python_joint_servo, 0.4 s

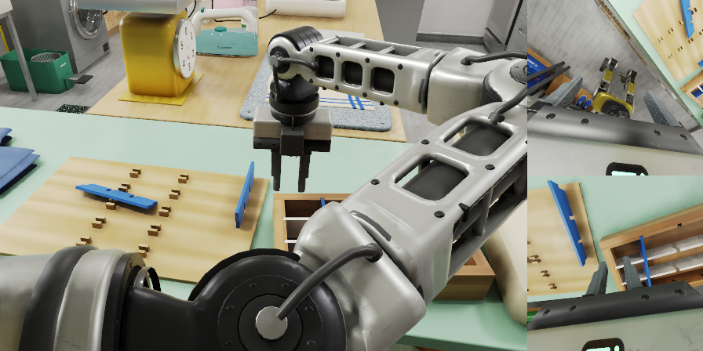R joints 114 61 -115 102 -79 85 49, 439 -311 105, 0 0 -100, -19 -98 0, 28. L joints 137 46 -82 113 -41 112 -84, 260 169 355, 0 0 -100, 29 -96 0, 110. Torso joints 406. Camera -95 -202 505, 81 -10 -58, -12 -99 1
right.servo_j([1.991, 1.057, -2.002, 1.773, -1.382, 1.475, 0.854])
right.gripper.move(0.028)
left.servo_j([2.393, 0.811, -1.434, 1.971, -0.707, 1.950, -1.464])
left.gripper.move(0.110)
torso.move(0.406)

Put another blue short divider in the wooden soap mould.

right.servo_j([1.892, 0.798, -1.980, 1.527, -1.337, 1.405, 0.930])
left.servo_j([2.392, 0.812, -1.434, 1.975, -0.707, 1.948, -1.463])
torso.move(0.407)
